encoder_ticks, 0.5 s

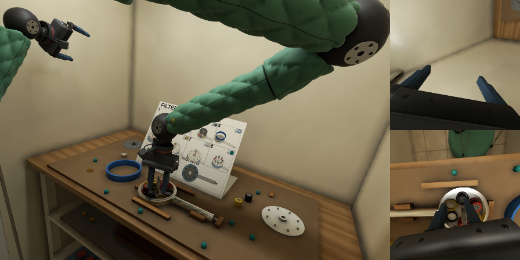R joints 72 81 -122 130 -119 59 -102, 370 -427 64, -14 4 -99, 36 93 -2, 40. L joints 13 -5 -29 136 -11 -73 65, 666 -44 473, 93 -31 -22, 0 58 -82, 110. Torso joints 924. Base. Camera -244 -488 486, 95 -6 -32, -2 -99 12
2869,2969,664,3523,691,2717,887,40,2200,1992,1717,3594,1925,1218,2786,110,924,0,0,2048

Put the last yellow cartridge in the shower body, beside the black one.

2862,3140,694,3496,676,2652,1171,40,2204,1991,1719,3593,1927,1215,2785,110,921,0,0,2048
